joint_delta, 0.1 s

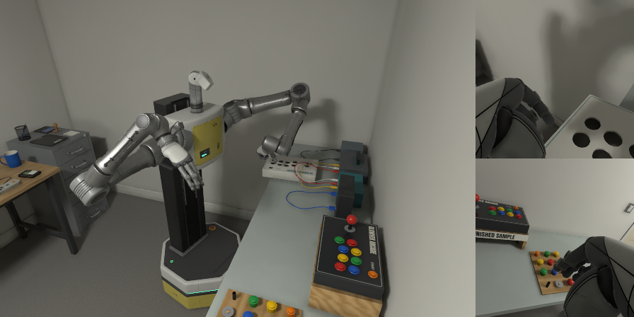R joints 4 84 49 131 -92 101 -121, 381 -381 333, 18 18 -97, 94 -33 11, 104, tips 9 -10 133, 25 112 135, 7 113 135, -11 113 131. L joints 100 56 -117 127 -68 90 73, 322 288 106, 13 48 -87, 97 -25 1, 43, tips 12 -10 131, 16 -91 132, 7 -47 80, -11 -43 71. Torso joints 642. Base. Camera 1080 -1024 904, -53 71 -47, 80 60 -1

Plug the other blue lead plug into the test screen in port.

R500500500500499500500500t500500500 L478547481563496461571501t500500500m500500499r500500500
